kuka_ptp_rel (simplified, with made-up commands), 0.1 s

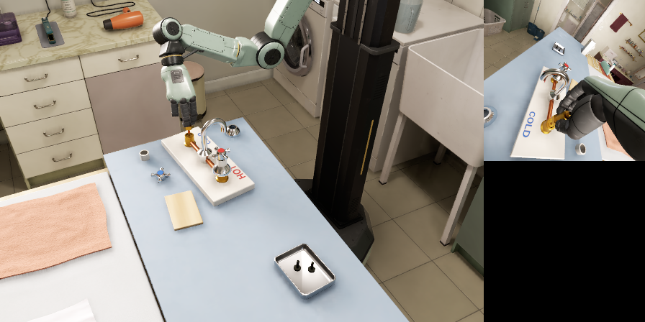R joints 6 23 94 39 -108 -68, 597 68 124, 0 0 -100, 22 98 0, 11, tips 20 38 149, 31 67 150, 9 70 150, -14 52 67. Torso joints 798. Base. Camera 1003 1190 957, -36 -67 -65, -88 47 0

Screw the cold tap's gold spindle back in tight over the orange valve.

PTP_REL {A1 0.03, A2 -0.17, A3 -0.02, A4 -0.03, A5 0.14, A6 -0.15}
GRIP(0.0)
